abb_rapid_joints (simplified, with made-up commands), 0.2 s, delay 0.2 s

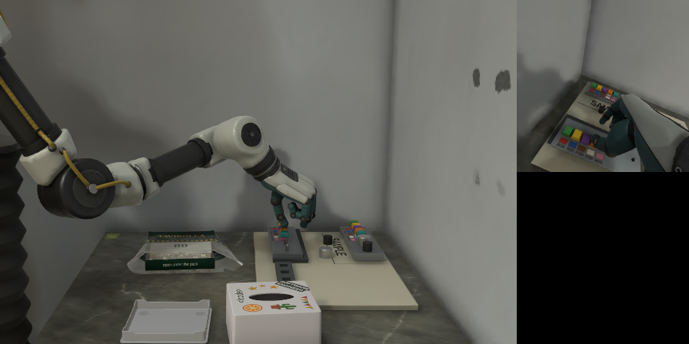R joints 25 10 80 -7 -65 53, 598 -338 58, 24 21 -95, 68 -73 1, 11, tips 17 28 124, 16 66 125, 6 43 74, -10 40 66, -21 39 60. Torso joints 345. Camera -384 -1154 411, 72 67 -19, 68 -73 1
MoveAbsJ [25.3,9.8,80.1,-7.2,-65.5,53.3], v10, fine, tool0;
g_MoveTo 11.1;
Set_thumb [17.2,28.2,124.3];
Set_index [15.6,65.6,125.1];
Set_middle [6.0,43.1,74.4];
Set_ring [-9.9,40.1,66.0];
Set_little [-21.2,39.2,59.6];
Set_torso [345.4];

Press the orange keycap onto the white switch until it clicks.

MoveAbsJ [25.2,9.5,79.5,-7.5,-65.3,53.3], v30, fine, tool0;
g_MoveTo 12.4;
Set_thumb [13.9,27.5,124.2];
Set_index [15.4,66.1,125.0];
Set_middle [5.8,43.3,73.7];
Set_ring [-9.9,40.0,66.0];
Set_little [-21.7,39.3,59.0];
